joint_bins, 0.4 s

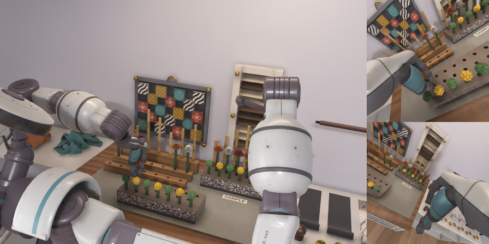R joints -34 83 116 107 95 -98 10, 488 -627 370, 0 0 -100, 100 0 0, 119, tips 21 -14 152, 30 130 154, 6 130 155. L joints 138 17 -89 121 68 -96 102, 594 -140 135, -3 1 -100, -100 1 3, 0, tips 21 -44 153, 34 -63 155, 9 -66 154. Torso joints 284. Base. Camera -540 -725 860, 87 31 -38, 36 -93 5

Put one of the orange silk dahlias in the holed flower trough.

128 128 128 128 128 128 128 255 128 128 128 128 128 128 128 128 128 128 128 128 128 128 128 128 9 128 131 128 128 126 128 128 125 128 128 128 128 128
